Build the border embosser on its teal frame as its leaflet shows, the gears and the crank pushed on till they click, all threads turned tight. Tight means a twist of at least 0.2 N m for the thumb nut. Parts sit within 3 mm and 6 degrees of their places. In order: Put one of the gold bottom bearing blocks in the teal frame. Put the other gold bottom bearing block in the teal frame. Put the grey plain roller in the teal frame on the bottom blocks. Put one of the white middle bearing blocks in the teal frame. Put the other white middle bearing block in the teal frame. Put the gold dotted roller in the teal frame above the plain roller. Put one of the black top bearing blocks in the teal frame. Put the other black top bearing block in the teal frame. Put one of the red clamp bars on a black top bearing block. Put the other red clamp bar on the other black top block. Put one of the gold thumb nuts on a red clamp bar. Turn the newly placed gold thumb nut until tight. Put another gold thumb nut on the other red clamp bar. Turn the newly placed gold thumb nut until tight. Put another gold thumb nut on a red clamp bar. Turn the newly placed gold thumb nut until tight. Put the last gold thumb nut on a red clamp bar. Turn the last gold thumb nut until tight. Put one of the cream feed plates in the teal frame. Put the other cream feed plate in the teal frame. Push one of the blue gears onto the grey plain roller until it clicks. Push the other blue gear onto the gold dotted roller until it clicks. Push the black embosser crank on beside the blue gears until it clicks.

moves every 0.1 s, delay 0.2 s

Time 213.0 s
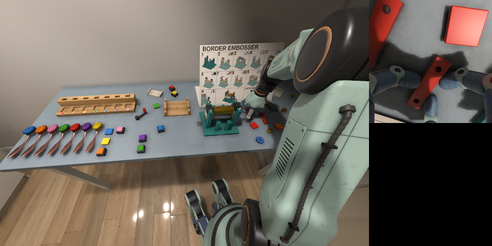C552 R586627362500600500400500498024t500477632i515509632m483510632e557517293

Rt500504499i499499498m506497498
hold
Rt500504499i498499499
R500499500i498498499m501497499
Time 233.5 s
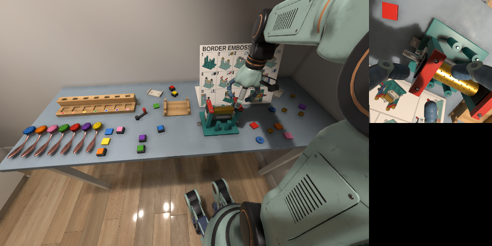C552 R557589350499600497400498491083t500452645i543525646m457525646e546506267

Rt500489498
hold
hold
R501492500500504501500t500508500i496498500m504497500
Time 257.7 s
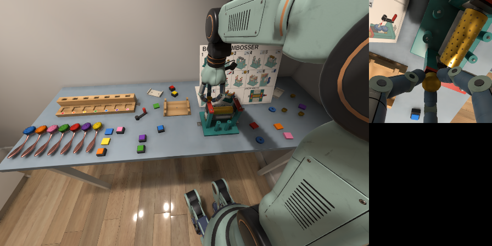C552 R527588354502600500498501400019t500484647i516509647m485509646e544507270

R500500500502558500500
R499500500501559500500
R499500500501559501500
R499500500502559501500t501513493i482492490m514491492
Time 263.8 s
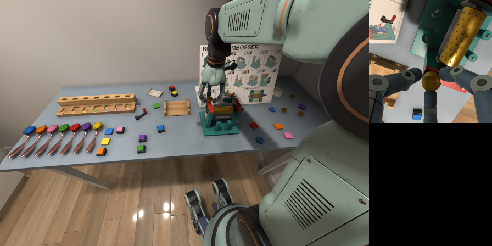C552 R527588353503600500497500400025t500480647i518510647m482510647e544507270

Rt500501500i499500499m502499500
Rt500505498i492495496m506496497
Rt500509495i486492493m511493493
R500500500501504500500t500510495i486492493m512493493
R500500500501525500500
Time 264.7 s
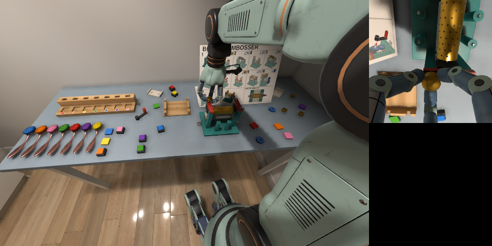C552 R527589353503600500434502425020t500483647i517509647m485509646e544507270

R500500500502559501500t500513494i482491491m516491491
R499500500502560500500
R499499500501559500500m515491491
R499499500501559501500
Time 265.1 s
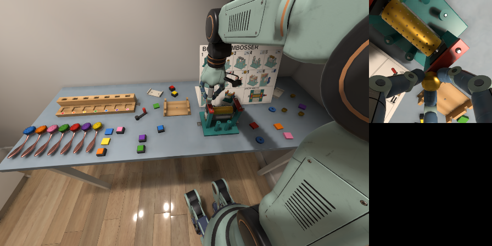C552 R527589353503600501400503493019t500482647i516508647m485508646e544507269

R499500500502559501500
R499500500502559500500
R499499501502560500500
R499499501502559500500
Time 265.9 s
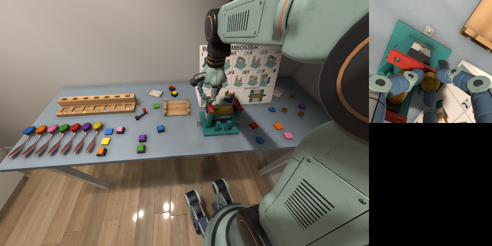C552 R527589353502600500526499597019t500482647i515508646m484508646e544507270

R499500501502558500500
R500500501502559500500
R500499501502559500500
R500499501502559500500
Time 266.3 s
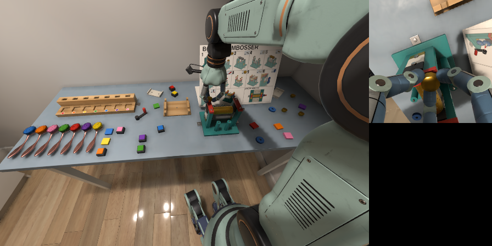C552 R527589353502600500586498551019t500483646i515509647m484508647e544507270

R500500501502559500500
R500500501502560500500
R500499501502560500500
R500499500502558500500
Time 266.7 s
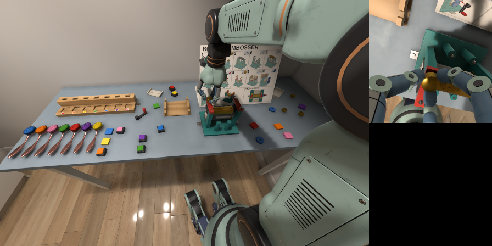C552 R527589354502600500589498455019t500483646i515509647m484509647e544507270

R500500500502555500500
R500500500501535500500
R500499500500512500500
Rt500510495i486492493m514492492
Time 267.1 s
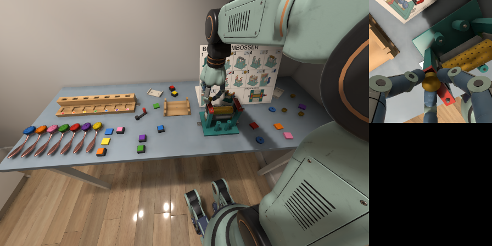C552 R527589353502600501546500411019t500483646i516509647m485509647e544507269

R500500500500500500500t500508496i488493494m512493494
Rt500506497i491495496m509495495
Rt500502499i497498499m503498499
Rt500499500i501501500m499501500
Rt500497500i502502500m497502500
Rt500495500i504502500m496502500
Rt500494500i505503499m495503500
Rt500496500i503502499m497502500
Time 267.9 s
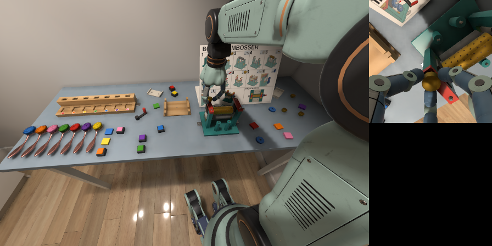C552 R527589353502600501545499410026t500480646i518511647m482511647e544507270

hold
R500500500500496500500
R500500500499475500500
R500500500499453500500
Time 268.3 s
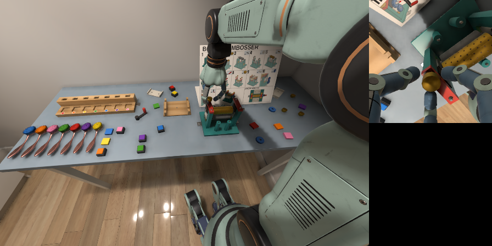C552 R527589353502600501545499411033t500476647i521513646m479512647e544507270

R500500500499443500500
R500499500498441500500
R500500500498441499500
R500500500499441500500
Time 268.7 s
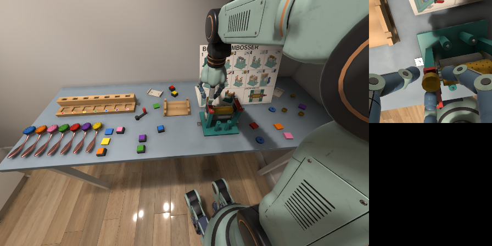C552 R527589353502600501592498460033t500476646i521513646m479512647e544507270

R500500500498441500500
R500500500498441500500
R500500501498441500500
R500500500499441500500
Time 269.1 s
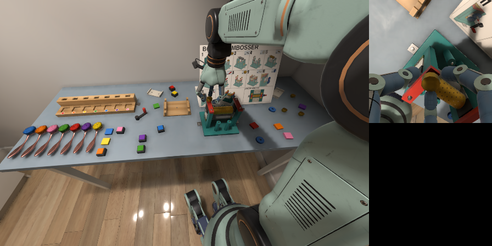C552 R527589353503600500589498546033t500476646i521513646m479512647e544507270

R500500500499441500500
R500500500498441499500
R500500500498440499500
R500500500498440500500
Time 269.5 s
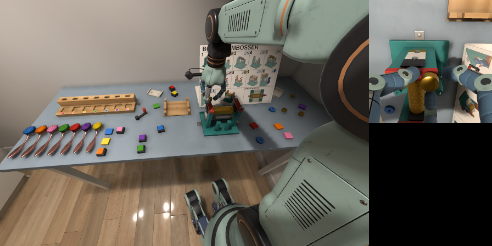C552 R527588354502600501521499598033t500476646i521513646m479512647e544507270

R500500500498442500500
R500500500499441500500
R500500500499440500500
R500500500498441499500
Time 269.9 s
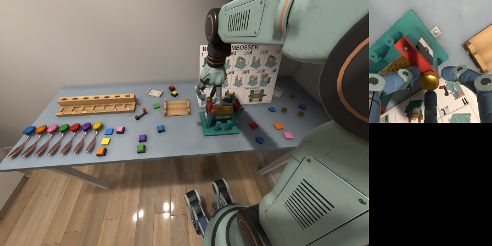C552 R527589354502600501428501570033t500476646i521513646m479512647e544507269

R500500500498441499500
R500500500498440500500
R500500500499441500500
R500500500499441500500
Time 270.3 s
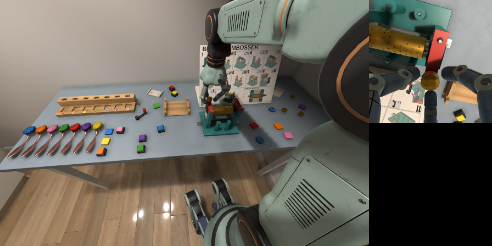C552 R527589353502600500400502499033t500476646i521513646m479512647e544507270

R500500500499440499500
R500500500499441499500
R500500500498441500500
R500500500498445500500t500505500i496498500m504497500
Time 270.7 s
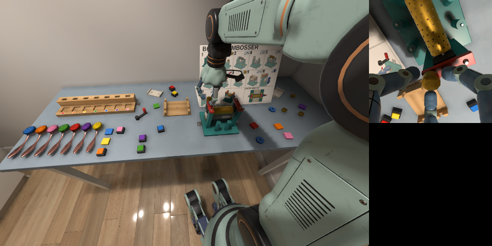C552 R527589354503600501438502421033t500476646i521513646m479512647e544507269

R500500500499465500500
Rt500505500i496498500m505497500
Rt500505500i496497500m505497500
Rt500505500i496497500m505497500
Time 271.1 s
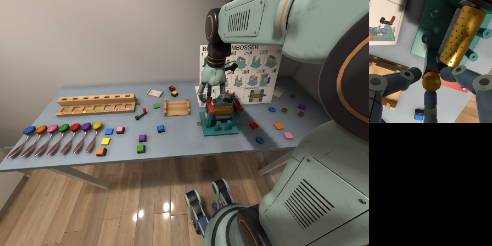C552 R527589354502600500497500400026t500480646i518511646m482510647e544507270

Rt500501500i500499500m501499500
Rt500504498i494496497m507496496
Rt500509495i487493493m513493492
R500501500500504500500t500513493i483490490m517490489
R500500500501524500500i484491491m516491491
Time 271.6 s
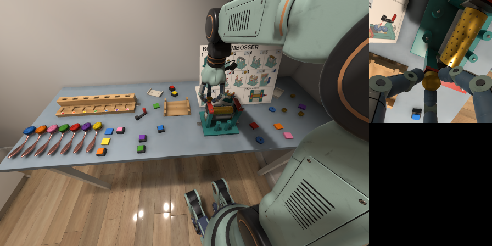C552 R527589354502600500497500400020t500483646i517510647m485509647e544507270

R500500500501546500500
R500499500502558500500
R500499500502559500500
R500500500502559500500
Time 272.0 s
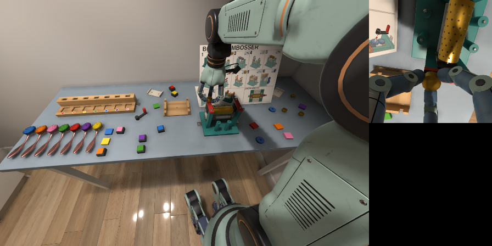C552 R527589354502600501452502412019t500483646i517509646m485509646e544507269

R500500500501559501500
R500499500501558501500
R499499500502559500500
R499499500502559500500
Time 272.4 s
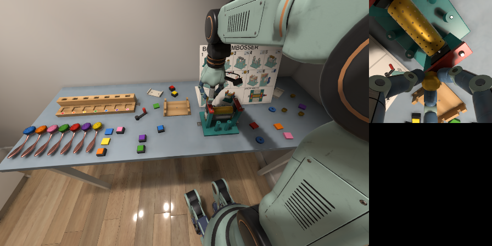C552 R527589354502600500400502493019t500483646i517509646m486508646e544507270

R499499500502559501500
R499500500502559501500i484494492m515492492
R499500500502560500500
R499499500501559500500
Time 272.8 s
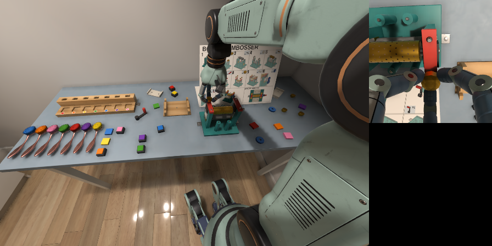C552 R527589354502600501424501565019t500482646i516508646m485508646e544507269

R499499501501560501500
R499500501502560501500
R499499501502559500500
R499499501502558500500
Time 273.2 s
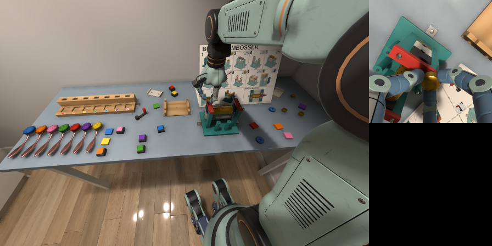C552 R527589353502600500504500600019t500482646i516509645m485508646e544507270

R499500501502559500500
R499499501502560500500
R499499501502559500500
R500499501503559500500
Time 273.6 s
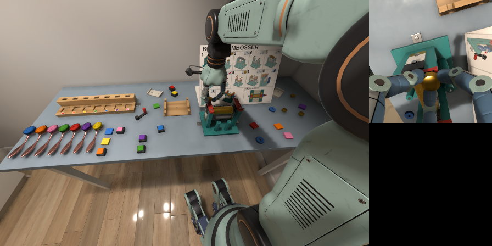C552 R527589353503600500586498551019t500483646i515510646m484508647e544507270

R500499501503559500500
R500500501502559500500
R500500501502559500500
R500499501502560500500i486491493m517491491
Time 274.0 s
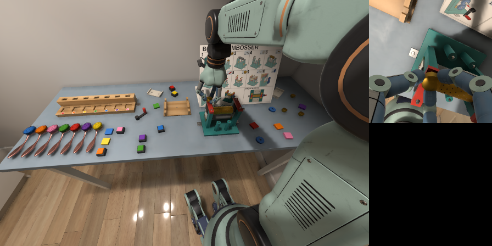C552 R527589353502600500594498466019t500483646i516510646m485508647e544507270

R500499501502556500500
R500500501501535500500
R501500501501512500500t500511495i484492492
hold
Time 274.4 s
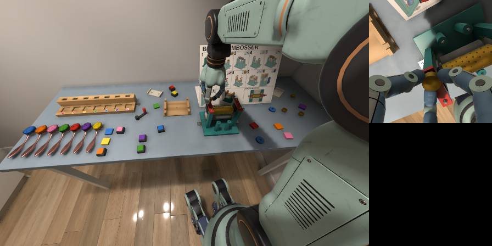C552 R527589353503600500546499411019t500483646i516510646m485509647e544507270

R501499500500500500500
hold
hold
Rt500509496i488493494m513493493
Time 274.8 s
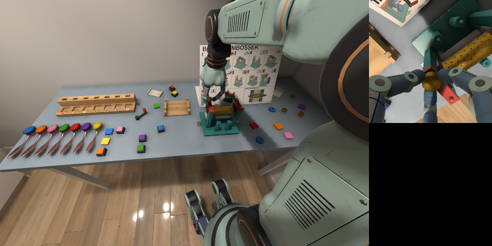C552 R527589353502600501544499410019t500483646i516510646m485508647e544507270

Rt500503499i496498498m504498498
Rt500499500i501501500m499501500
Rt500497500i503502500m497502500
R500500500t500495500i504502500m496502500
hold
Ri502501500m497502500
Rt500498500
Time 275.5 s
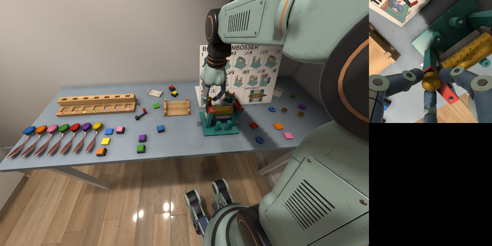C552 R527589353502600501544500410027t500479646i519512646m481510647e544507270

R500500500500496500500
R500500500499475500500i501500500
R500500500499453500500t500499500
R500500500498443500500
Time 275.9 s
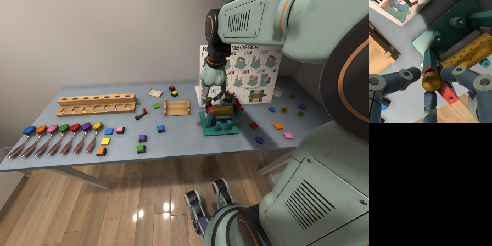C552 R527589353502600501550499414032t500476646i520512646m479512647e544507270

R500500500498441500500
R500500500499441500500
R500500500499440500500
R500500500498441499500
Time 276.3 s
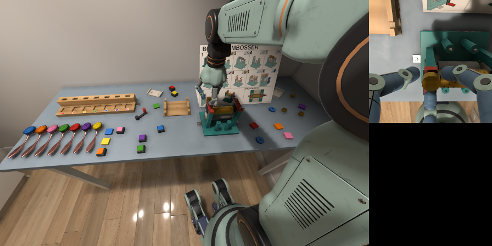C552 R527589353502600500598498481033t500476646i521512646m479512647e544507269

R500500501498441499500
R500500500498441500500
R500500500498442500500
R500500500499441500500
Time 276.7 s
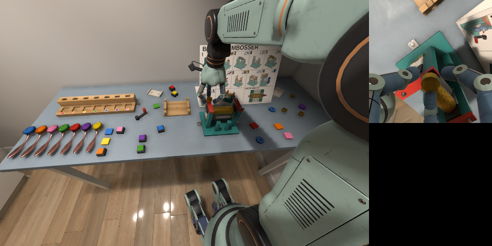C552 R527589353503600500569498573033t500476646i521512646m479512647e544507270

R500500500499441500500
R500500500498442500500
R500500500498441499500
R500500500498441499500
